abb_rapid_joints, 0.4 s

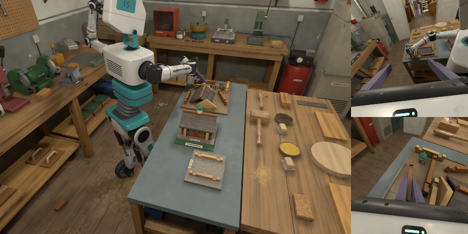R joints 81 4 -98 58 -138 88 105, 672 -137 38, 52 -49 -70, -69 -73 0, 15. L joints 41 86 43 119 -43 98 7, 242 278 486, 60 -62 -50, -76 -63 -12, 128. Torso joints 391. Base. Camera -681 -1164 881, 57 58 -59, 72 -70 1
T_ROB_R: MoveAbsJ [80.9,3.5,-98.4,58.2,-138.2,87.8,105.2], vmax, fine, tool0;
T_ROB_R: g_MoveTo 15.1;
T_ROB_L: MoveAbsJ [41.5,85.7,43.0,118.7,-43.1,98.3,6.9], vmax, fine, tool0;
T_ROB_L: g_MoveTo 128.0;
Set_torso [391.3];
Set_base [0.0,0.0,0.0];

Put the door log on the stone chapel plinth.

T_ROB_R: MoveAbsJ [84.4,5.7,-96.7,62.7,-136.4,91.1,103.7], vmax, fine, tool0;
T_ROB_R: g_MoveTo 0.0;
T_ROB_L: MoveAbsJ [41.5,85.8,43.0,118.7,-43.0,98.4,6.9], vmax, fine, tool0;
